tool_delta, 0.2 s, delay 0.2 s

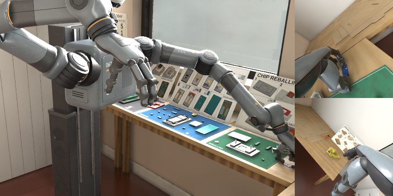R -33 229 718, 1 100 0, 85 -1 -53, 96, tips 17 -13 122, 29 106 123, 6 107 125, -18 107 121. L 586 669 1188, 1 100 -1, -71 1 70, 18, tips 18 -21 108, 26 -69 109, 6 -43 75, -13 -40 67. Base. Camera 667, 1 32 95, 100 -3 0

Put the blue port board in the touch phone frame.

R500500500t500500500 L500500502500500500485t500498499i500504498m500500495r500500496 B500500500
